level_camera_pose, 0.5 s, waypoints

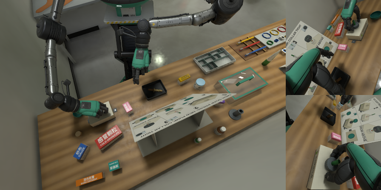R -264 643 239, -1 100 0, 99 1 11, 50, tips 15 14 124, 24 79 125, 7 80 126, -10 41 66, -22 39 60. L -46 549 414, 1 100 1, 19 -2 98, 96, tips 15 13 123, 24 -106 124, 7 -106 125, -10 -40 66, -22 -39 59. Base. Camera 1517, -4 89 46, 100 4 0
R434661310499600500599501511050t500500500i500500500m500500500r500500500l500500500 L489637354501600501519498598096t500500500i500500500m500500500r500500500l500500500 B500500500

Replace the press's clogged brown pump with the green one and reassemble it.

R434661310499600500594501534050 Lm500501500
